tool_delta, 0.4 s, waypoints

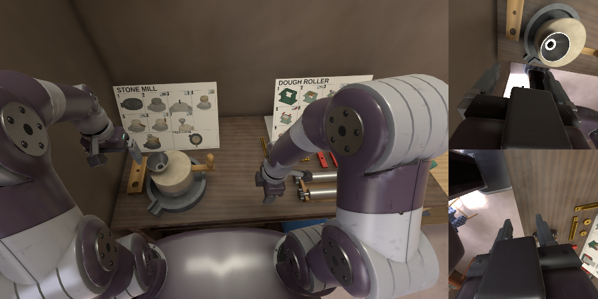R 136 624 267, 0 100 0, -6 0 100, 50. L -305 515 322, 0 100 0, 100 0 6, 94. Base. Camera 799, 0 82 57, 100 0 0

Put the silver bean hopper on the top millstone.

done
